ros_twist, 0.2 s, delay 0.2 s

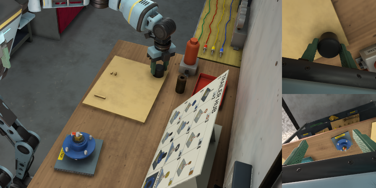R 285 -156 331, 0 0 -100, 0 100 0, 110. L 615 415 41, 0 1 -100, 64 77 1, 50. Base. Camera 889 -693 992, -21 68 -70, 93 36 7

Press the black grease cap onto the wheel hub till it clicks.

right_twist: {linear: {x: 0.000, y: 0.000, z: 0.000}, angular: {x: 0.00, y: 0.00, z: 0.00}}
right_gripper: {position: 0.110}
left_twist: {linear: {x: -0.002, y: -0.004, z: 0.045}, angular: {x: 0.00, y: 0.00, z: 0.00}}
left_gripper: {position: 0.040}
cmd_vel: {linear: {x: 0.000, y: 0.000}, angular: {z: 0.00}}
